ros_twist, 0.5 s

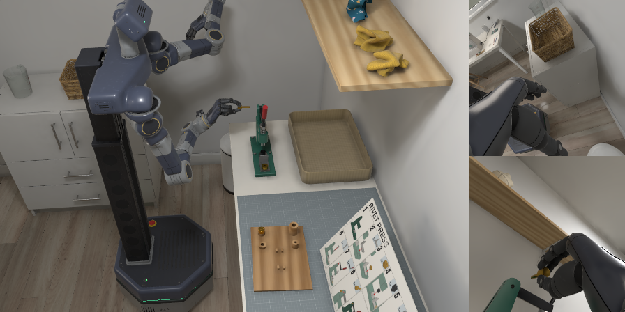R 417 129 235, 100 0 -3, 3 0 100, 8, tips 15 34 124, 24 55 125, 6 59 126, -10 43 56, -22 41 51. L 255 697 287, 5 13 -99, 98 17 7, 96, tips 15 12 123, 21 -106 124, 4 -106 125, -13 -107 122, -28 -104 102. Base. Camera 360 -1492 1359, 2 76 -65, 100 -5 -3

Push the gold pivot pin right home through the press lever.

right_twist: {linear: {x: 0.019, y: 0.024, z: -0.014}, angular: {x: 0.00, y: -0.06, z: 0.01}}
right_gripper: {position: 0.000}
right_thumb: {thumb_x: 0.000, thumb_y: 0.000, thumb_z: 0.000}
right_index: {index_x: 0.000, index_y: 0.000, index_z: 0.000}
right_middle: {middle_x: 0.000, middle_y: 0.000, middle_z: 0.000}
right_ring: {ring_x: 0.000, ring_y: 0.000, ring_z: 0.000}
right_little: {little_x: 0.000, little_y: 0.000, little_z: 0.000}
left_twist: {linear: {x: 0.000, y: 0.000, z: 0.000}, angular: {x: 0.00, y: 0.00, z: 0.00}}
left_gripper: {position: 0.096}
left_thumb: {thumb_x: 0.000, thumb_y: 0.000, thumb_z: 0.000}
left_index: {index_x: 0.000, index_y: 0.000, index_z: 0.000}
left_middle: {middle_x: 0.000, middle_y: 0.000, middle_z: 0.000}
left_ring: {ring_x: 0.000, ring_y: 0.000, ring_z: 0.000}
left_little: {little_x: 0.000, little_y: 0.000, little_z: 0.000}
cmd_vel: {linear: {x: 0.000, y: 0.000}, angular: {z: 0.000}}
